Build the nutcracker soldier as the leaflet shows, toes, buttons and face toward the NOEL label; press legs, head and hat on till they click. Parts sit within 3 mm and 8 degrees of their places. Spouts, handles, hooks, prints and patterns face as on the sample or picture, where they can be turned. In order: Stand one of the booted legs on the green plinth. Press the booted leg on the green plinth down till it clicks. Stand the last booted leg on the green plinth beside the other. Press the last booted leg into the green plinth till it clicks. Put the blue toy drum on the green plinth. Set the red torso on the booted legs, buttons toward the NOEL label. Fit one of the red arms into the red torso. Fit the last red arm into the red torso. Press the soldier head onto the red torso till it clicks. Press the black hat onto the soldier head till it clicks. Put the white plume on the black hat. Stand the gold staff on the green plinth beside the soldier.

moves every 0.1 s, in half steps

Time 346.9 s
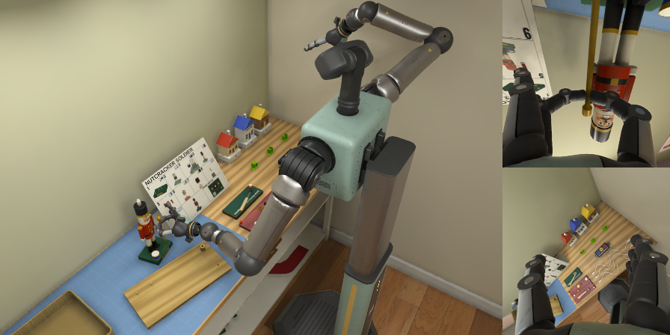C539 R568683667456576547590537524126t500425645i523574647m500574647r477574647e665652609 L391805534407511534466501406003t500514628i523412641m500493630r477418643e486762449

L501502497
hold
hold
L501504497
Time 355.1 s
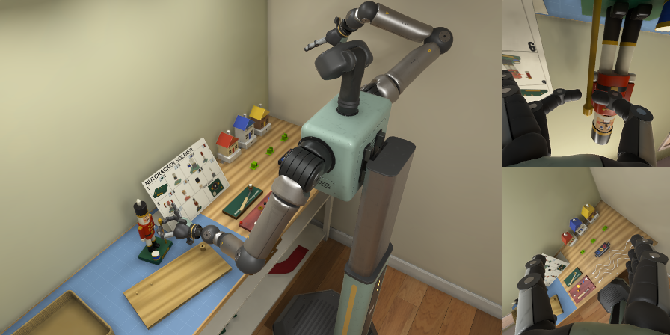C539 R568684667456576547590537524126t500425645i523574647m500574647r477574647e665652609 L391808535406509534466500406013t500517629i523397629m500487631r477398629e487763452

Lt500496500m500505500
Lt500496500m500505500
Lt500496500m500505500
Lt500496500m500505500
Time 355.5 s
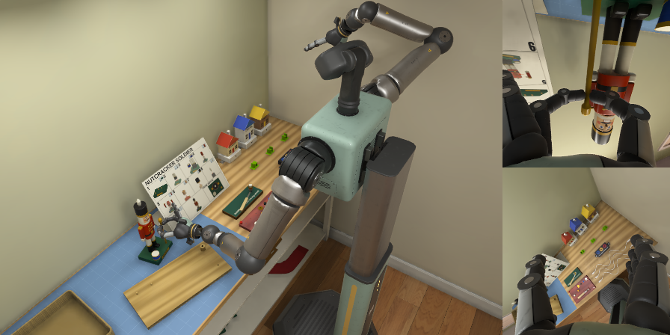C539 R568683667456576547590537525126t500425645i523574647m500574647r477574647e665652609 L391808535406509534466500406005t500514630i523397629m500491631r477398629e487763452

Lt500499498m500502498
Lt500499498i500503503m500504497r500505504
Li500506505r500506505
Lt500497498i500507505m500505497r500506505
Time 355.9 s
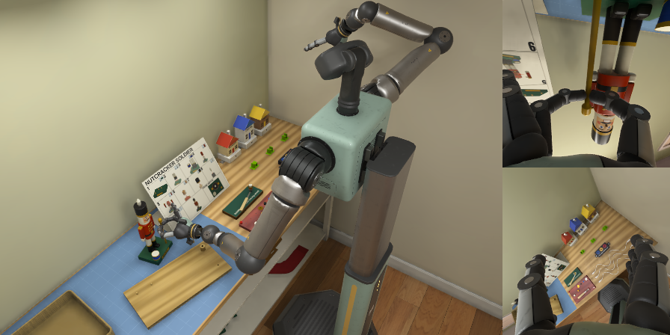C539 R568683667456576547590537525126t500425645i523574647m500574647r477574647e665652609 L391808535406509534466500406003t500513629i523400631m500493630r477401632e487763452

Li500505504m500505498r500506505
Li500506505r500506505
Lt500497499i500507505m500504498r500507505
Li500503502m500503498r500503502
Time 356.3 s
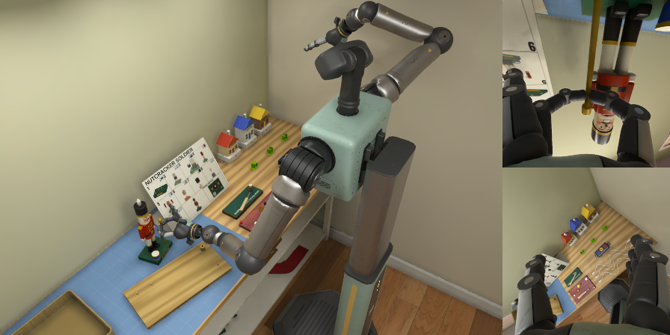C539 R568683667456576547590537525126t500425645i523574647m500574647r477574647e665652609 L391808535406509534466500406002t500513629i523406636m500493631r477407637e487763452

L499500498t500498500i500499499m500503499r500499499
Li500498499m500502499r500499499
Lt500499499m500502499r500499499
Lt500499499i500502501m500501499r500501501
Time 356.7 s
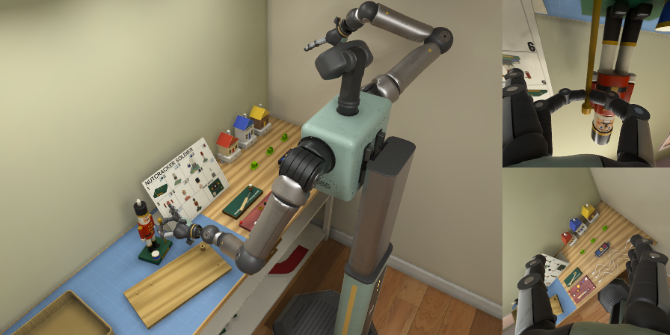C539 R568683667456576547590537525126t500425645i523574647m500574647r477574647e665652609 L391808535406509534466500406003t500513629i523407637m500493631r477408638e487763452

Lt500500499i500502501m500500499
Lt500501500m500499500
hold
Lt500502500m500499500
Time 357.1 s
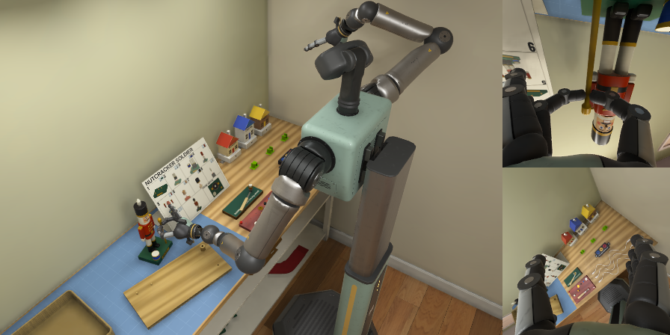C539 R568683667456576547590537525126t500425645i523574647m500574647r477574647e665652609 L391809535406509534466500406004t500514629i523409638m500492631r477409638e487763452

Lt500504500m500497500
Lt500507500i500496498m500491500r500497497
Lt500509500i500493495m500489500r500493494
Li500492493m500490500r500491493
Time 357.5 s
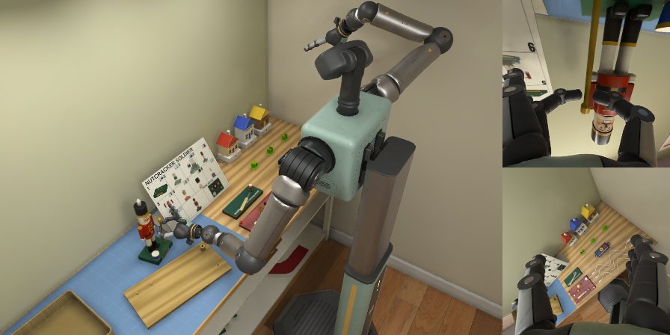C539 R568684667456576547590537525126t500425645i523574647m500574647r477574647e665652609 L391809535406509534466500406017t500520629i523405636m500485631r477407637e487763452

Lt500503500i500493494r500492494
Lr500494496
Li500496497
hold
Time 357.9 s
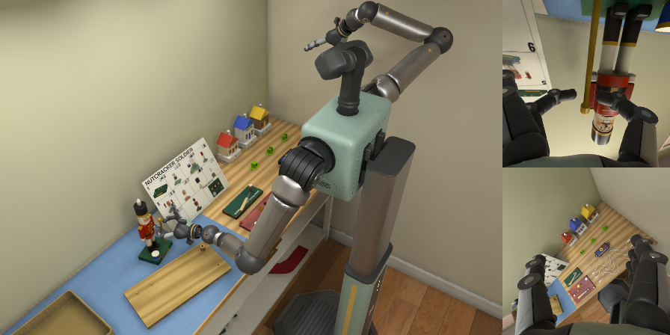C539 R568683667456576547590537525126t500425645i523574647m500574647r477574647e665652609 L391809535406509534466500406026t500523629i523399630m500479631r477398630e487763452

Lr500499499
hold
hold
L498498501
L494498502t500498500m500502500
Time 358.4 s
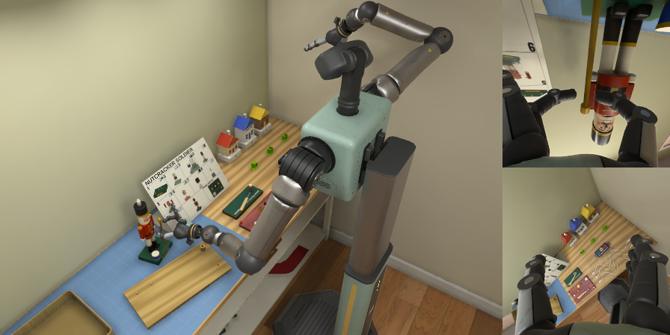C539 R568683667456576547590537525126t500425645i523574647m500574647r477574647e665652609 L391809535406509534466500406026t500523629i523397629m500479631r477399631e487763452

Lt500495500m500505500
Lm500505500
Lt500496500m500505500
Lt500497500m500505500
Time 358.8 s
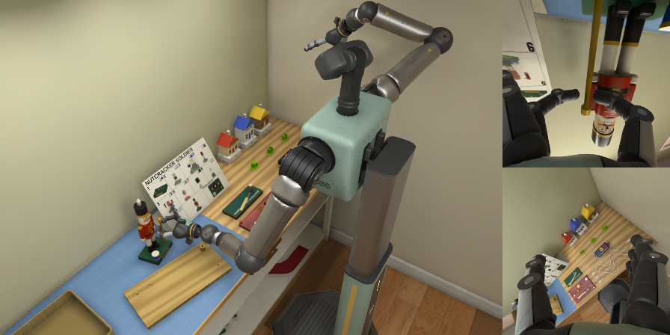C539 R568684667456576547590537524126t500425645i523574647m500574647r477574647e665652609 L390809535406509534466500406017t500519629i523397629m500483631r477399631e486764452

Lt500497500m500505500
Lt500497500m500505500
Lt500496500m500506500
Lt500496500m500506500
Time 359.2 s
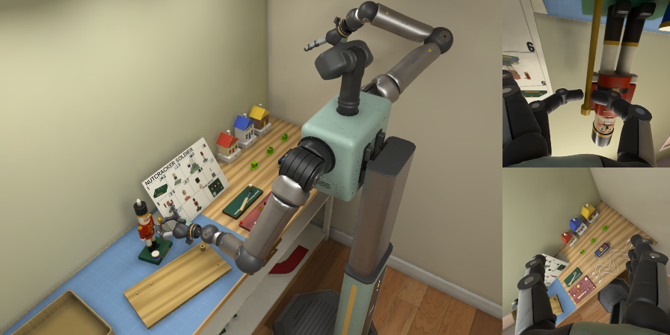C539 R568683667456576547590537525126t500425645i523574647m500574647r477574647e665652609 L390809535406509534466500406008t500516630i523397629m500489631r477399631e486764452

Lt500496499m500506499
Lt500500499m500501499
Lt500499498i500502502m500503497r500500499
Li500504503r500502502
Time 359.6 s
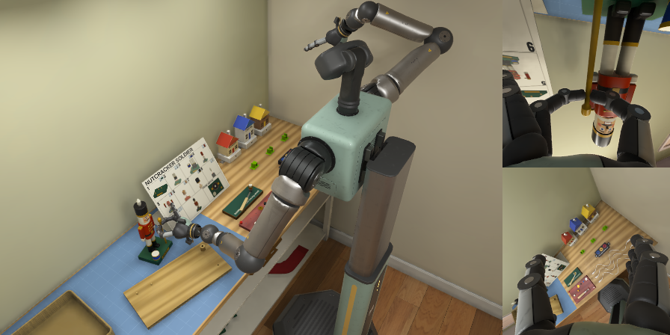C539 R568683667456576547590537525126t500425645i523574647m500574647r477574647e665652609 L390809535406509534466500406005t500514629i523398629m500492631r477399631e486764452

Lt500497498i500505504m500504498r500503502
L501498497t500498499i500504503m500503499r500502501
L502498495503500501500i500506504r500501501
L503498492505500502500i500506505r500505504
